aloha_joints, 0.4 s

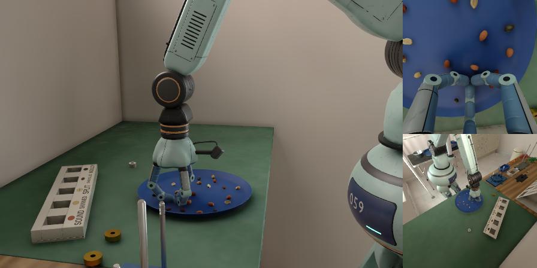R joints 19 40 109 7 24 -71, 424 -152 4, 0 1 -100, 69 72 1, 5, tips 0 -10 133, 9 5 134, -9 5 133. Torso joints 281. Base. Camera 523 631 363, -19 -95 -25, -98 20 0
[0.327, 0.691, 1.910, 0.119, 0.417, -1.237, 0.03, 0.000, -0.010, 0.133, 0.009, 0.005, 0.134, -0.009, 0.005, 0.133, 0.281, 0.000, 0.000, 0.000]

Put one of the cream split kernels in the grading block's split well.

[0.327, 0.676, 1.911, 0.115, 0.431, -1.232, 0.01, 0.000, -0.011, 0.132, 0.008, 0.005, 0.132, -0.007, 0.004, 0.131, 0.281, 0.000, 0.000, 0.000]
